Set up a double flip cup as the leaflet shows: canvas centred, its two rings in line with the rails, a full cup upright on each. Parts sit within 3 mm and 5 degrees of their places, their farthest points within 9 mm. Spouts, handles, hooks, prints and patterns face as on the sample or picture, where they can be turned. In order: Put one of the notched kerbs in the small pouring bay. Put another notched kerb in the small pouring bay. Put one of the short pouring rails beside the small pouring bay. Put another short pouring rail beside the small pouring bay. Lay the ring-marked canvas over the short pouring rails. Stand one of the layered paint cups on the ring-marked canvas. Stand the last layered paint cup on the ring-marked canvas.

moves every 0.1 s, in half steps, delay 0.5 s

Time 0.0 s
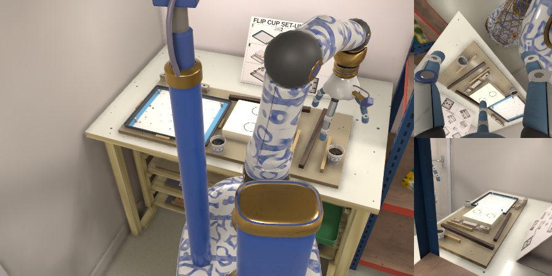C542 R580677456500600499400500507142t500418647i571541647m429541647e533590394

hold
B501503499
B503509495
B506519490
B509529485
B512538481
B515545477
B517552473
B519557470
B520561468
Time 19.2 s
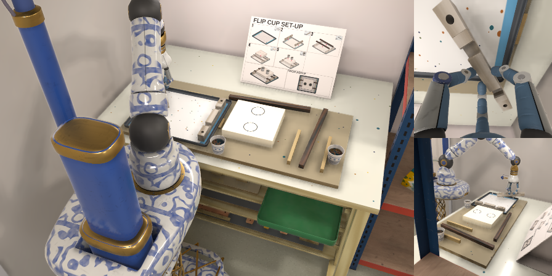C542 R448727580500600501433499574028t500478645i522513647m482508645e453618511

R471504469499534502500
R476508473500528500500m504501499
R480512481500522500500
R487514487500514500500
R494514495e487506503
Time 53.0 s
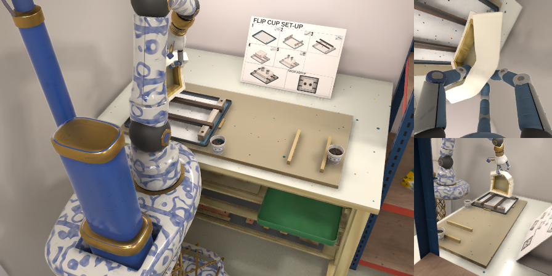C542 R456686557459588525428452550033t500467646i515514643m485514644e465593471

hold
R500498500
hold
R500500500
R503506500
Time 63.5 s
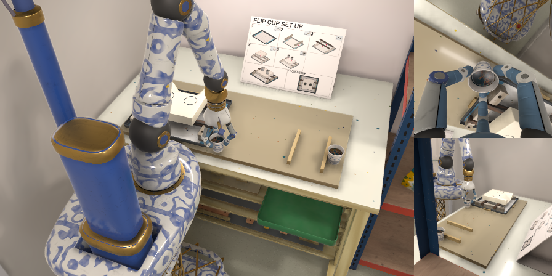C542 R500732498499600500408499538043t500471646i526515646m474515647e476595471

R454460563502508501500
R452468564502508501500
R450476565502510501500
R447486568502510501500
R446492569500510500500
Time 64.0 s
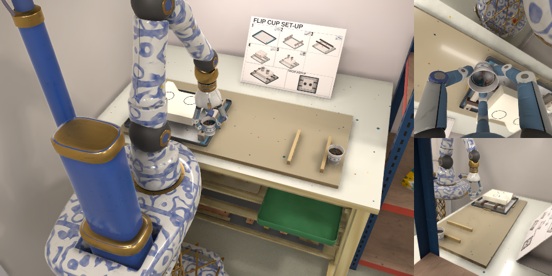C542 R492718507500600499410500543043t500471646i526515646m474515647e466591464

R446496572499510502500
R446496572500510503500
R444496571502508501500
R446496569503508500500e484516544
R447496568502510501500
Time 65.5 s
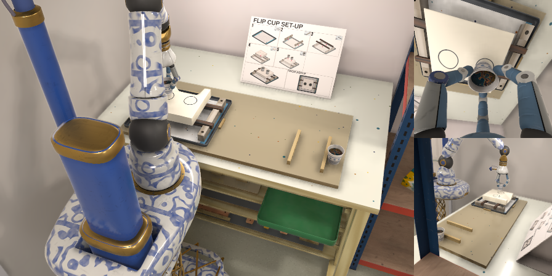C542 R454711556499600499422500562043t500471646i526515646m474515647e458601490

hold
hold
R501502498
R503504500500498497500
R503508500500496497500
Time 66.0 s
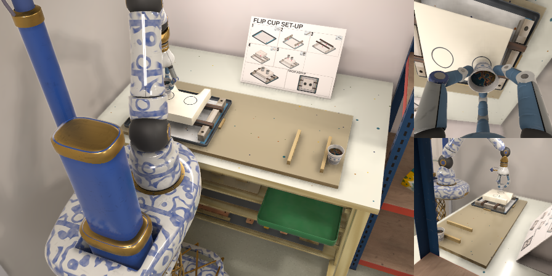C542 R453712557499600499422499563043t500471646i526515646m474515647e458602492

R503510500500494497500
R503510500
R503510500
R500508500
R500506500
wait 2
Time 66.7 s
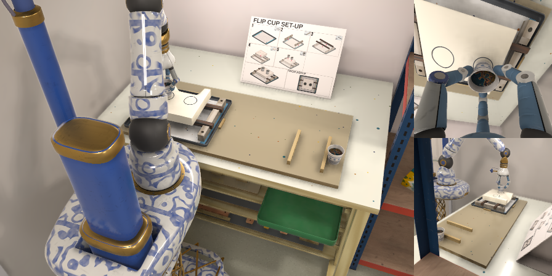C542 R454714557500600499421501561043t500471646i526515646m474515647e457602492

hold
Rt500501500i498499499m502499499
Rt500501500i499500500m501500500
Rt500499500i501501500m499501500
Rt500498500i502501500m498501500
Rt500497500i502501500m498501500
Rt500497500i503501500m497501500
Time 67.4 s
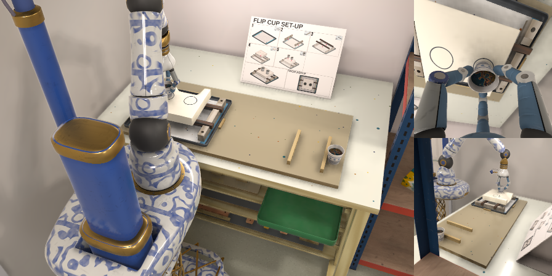C542 R454716557500600499420501560043t500471646i526515646m474515647e457603494

Rt500495500i504502500m496502500
hold
Rt500497500
hold
Rm499501500
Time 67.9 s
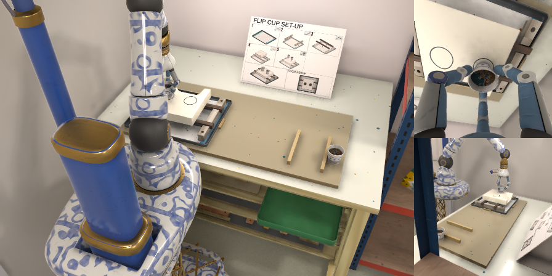C542 R454716557500600499420501560046t500469646i527516646m473516647e457603494

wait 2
R500490500t500495500i505503500m496502500
R501478498
R504464495
R511458493m498501500
R528462484
R551472472
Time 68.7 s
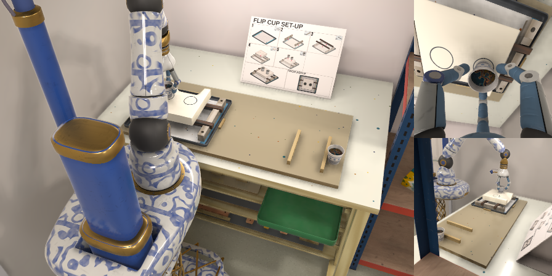C542 R454716557500600499420501560057t500464646i531518646m468518647e457603494

R574484460
R589494451
R597502448
R600506445
R598506446
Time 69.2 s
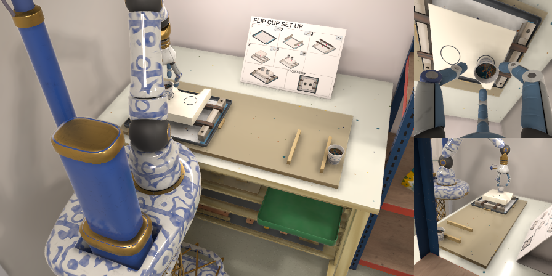C542 R457708556500600499420501560066t500459646i536521646m464520647e458600488

R597506445
R600506445
R598506446
R598508446
R598510446
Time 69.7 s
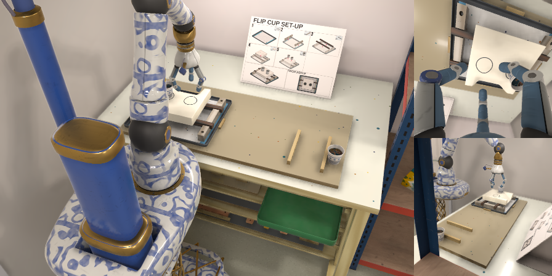C542 R480706544500600500420500560067t500459646i536521646m464521647e465596479

R598510446
R597510445
R597510445
R598512446
R597512448
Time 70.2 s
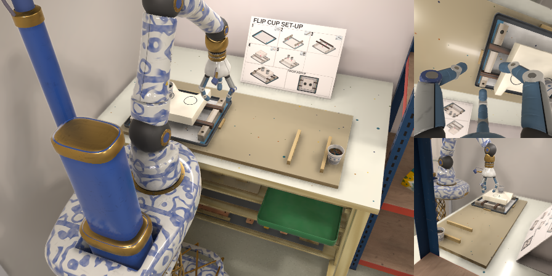C542 R505708530499600500420500560067t500459646i536521646m464521647e472595475

R596514447
R597514445
R597516445
R598516446e553532502
R596518447e556536502
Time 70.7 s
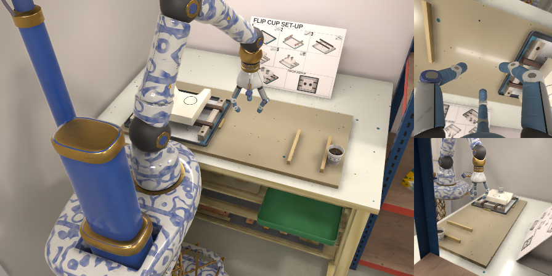C542 R531711516499600500420499560067t500459646i536521646m464521647e482598474

R596518447e559538494
R597518445
R596520447
R594520448
R593520450498502499500
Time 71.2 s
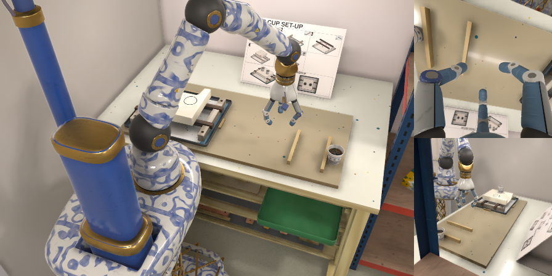C542 R556715502499600500420499561067t500459646i536521646m464521647e497605474

R586520452
R567518462500500497500
R547512474
R523504488
hold
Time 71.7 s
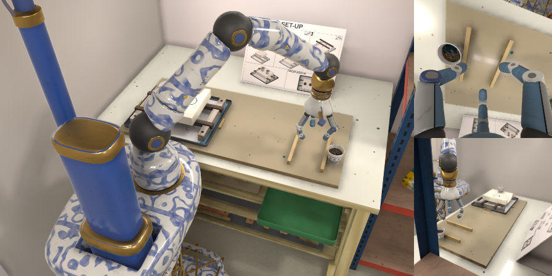C542 R581720489499600500420499560067t500459646i536521646m464521647e513617471

hold
R500500500
hold
R502506501
R500514503
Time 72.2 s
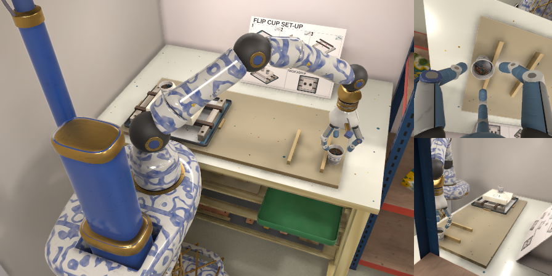C542 R597724480499600500421499561067t500459646i536521646m464521647e524629467

R500524503502500501500
R500530503
R500534500
R500534500
R500526500
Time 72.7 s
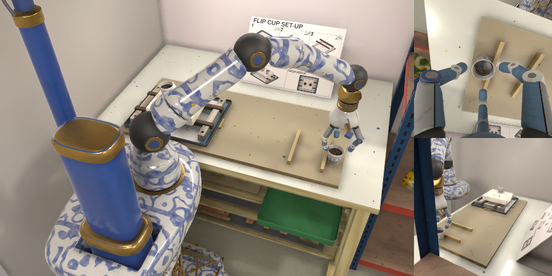C542 R597724480500600500421500561067t500459646i536521646m464521647e524629467

R500518500
R498510499
hold
hold
hold
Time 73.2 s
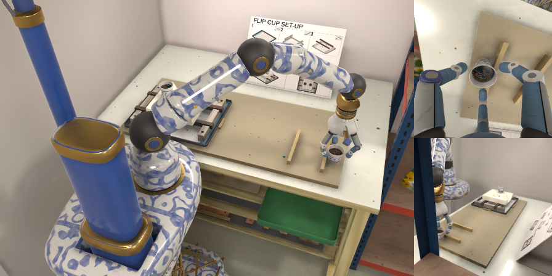C542 R597732481499600500421499561067t500459646i536521646m464521647e526632467

Rt500503500i498499500m503499500
Rt500508500i493496500m507496500
Rt500512500i490494500m510494500
Rt500511500i490494500m510494500
Rt500503499i497498499m504498499
Rt500502499i497498499m504498499
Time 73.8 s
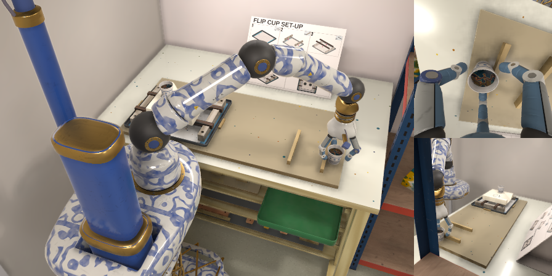C542 R597735481499600500421499561066t500459646i536521646m464521647e527634468

Rt500503499i496498499m504498499
hold
Rm504498499
hold
hold
R500490500
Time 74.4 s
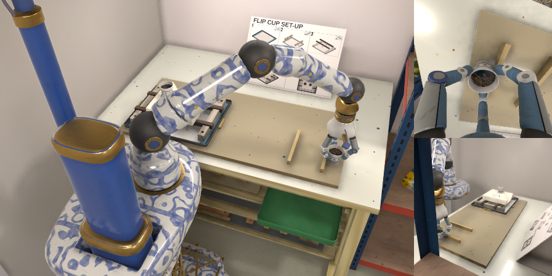C542 R597735481499600500421499561044t500470646i527515646m474515646e527634468

R499482502
R493472505
R485466509
R473460514
R461460522
R445466532
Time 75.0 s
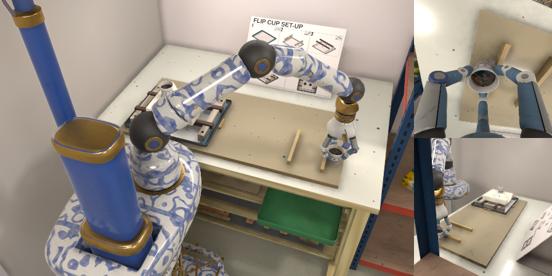C542 R597734481499600500421499561043t500471646i526515646m475515646e527633467

R434472539
R429476543
R425478544
R422480545
R421482546e446462518
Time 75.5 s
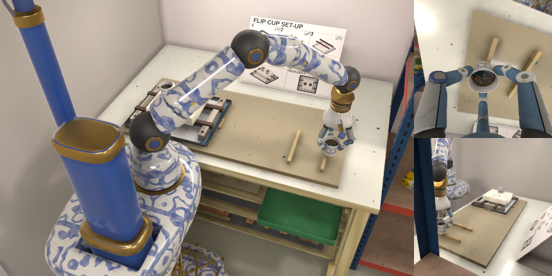C542 R592726484499600500421499561042t500471646i526515646m475515646e521625468

R421482546e446466518
R421484546
R421484546502502501500
R424486546
R421486546
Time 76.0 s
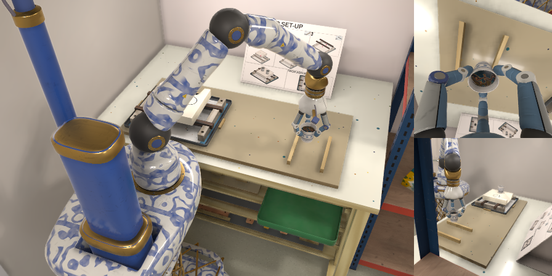C542 R575720493500600500421500561042t500471646i526515646m475515646e508613472

R421486546
R421486546
R422488547
R422490547
R421490546
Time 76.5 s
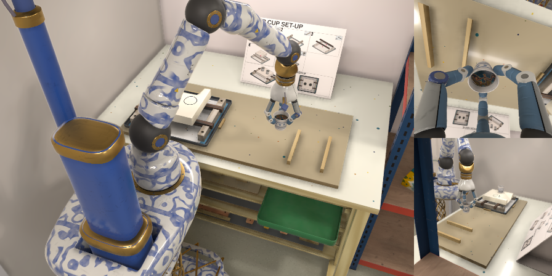C542 R552715506500600501421500562042t500471646i526515646m475515646e494604475

R419492545
R421492546
R421492546500500503500
R419492548
R421496546
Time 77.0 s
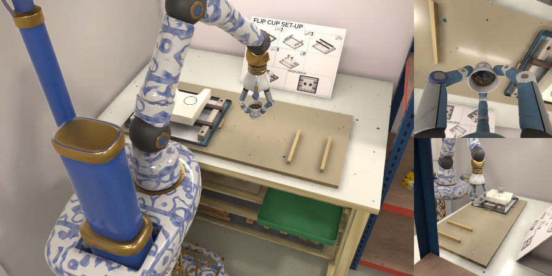C542 R532712518500600500421500562042t500471646i526515646m475515646e483599476

R421496546
R421496546
R421496546
R422498545
R423500543
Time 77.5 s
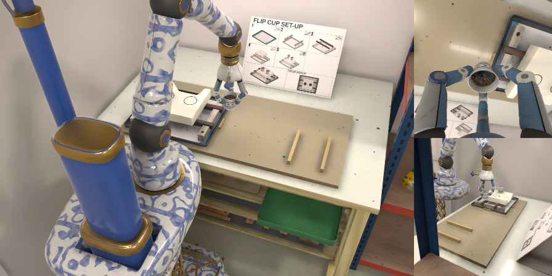C542 R511710530499600500421499562042t500471646i526515646m475515646e474597477

R434504536
R446508531
R461510522
R476510514
R489510507
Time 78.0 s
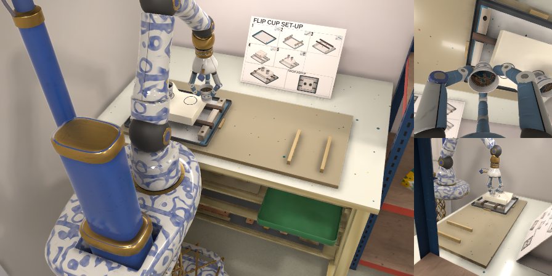C542 R492710540500600500421500562042t500471646i526515646m475515646e468597480

R497508503
R499504502
Ri497497499
hold
hold
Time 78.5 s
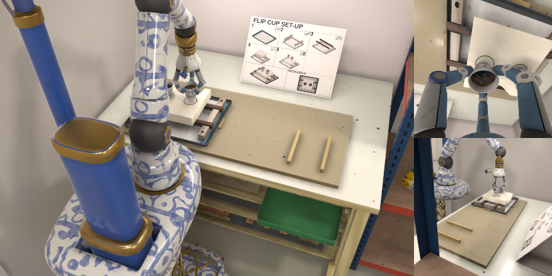C542 R477712548500600500421500561042t500471646i526515646m475515646e465599485

R500500500500494500500
R501500498500486500500
R500502497500480500500
R500504497500476500500
R498506499500476500500
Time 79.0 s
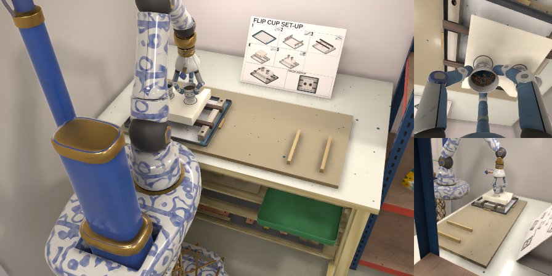C542 R477713549499600500421499561042t500471646i526514646m475515646e465599486

R500506500498480499500
R500508500498486499500
R500508500
R501508498500498500500
hold
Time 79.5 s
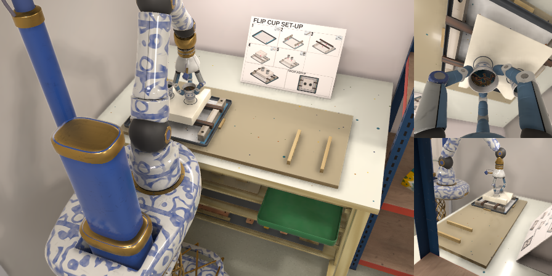C542 R476713548499600500414499551042t500471646i526514646m475515646e466599486

R500502500
Ri496499499m503498499
hold
hold
Rt500501500i498499500m502499500
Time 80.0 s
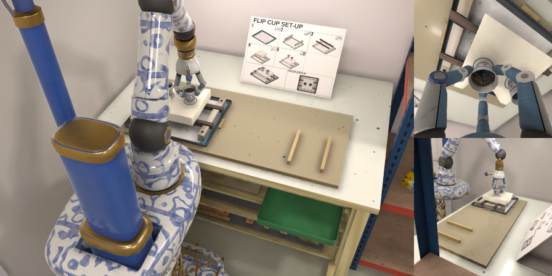C542 R476715548500600499409500541042t500471646i526514646m475515646e466600487

Rt500499500i500499500m500501500
Ri501500500m499501500
Rt500498500i502501500m499501500
Rt500498500i502501500m498501500
Rt500497500i503501500m497501500
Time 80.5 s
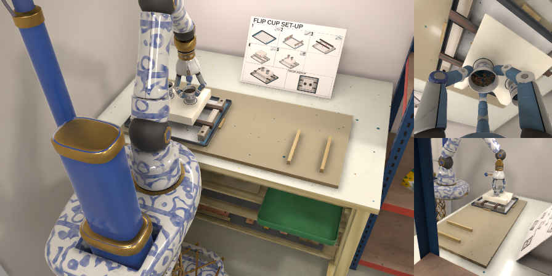C542 R476716548500600499409500541042t500471646i526515646m475514646e467600487

Rt500495500i504503500m495503500
hold
Rt500497500
hold
hold
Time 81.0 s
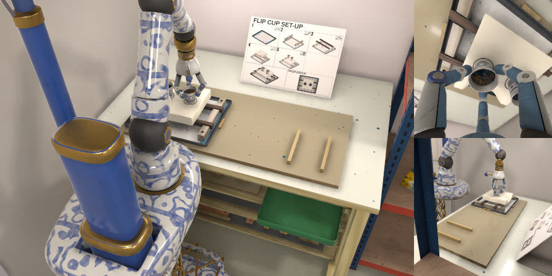C542 R476716548500600499409500541047t500469646i528515647m473516647e467600487

hold
R500490500
R500478500
R500464497
R498454493
R497446482
R494446472
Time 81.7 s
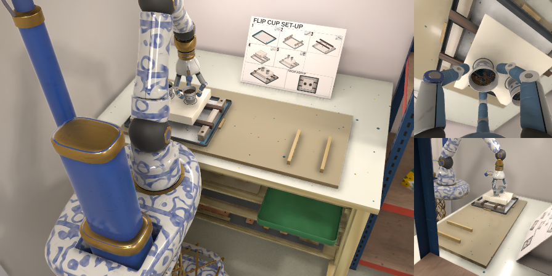C542 R476716548500600499409500541057t500463646i532518647m468519647e467600487

R494454469
R493466474500500500500
R496482483
hold
hold
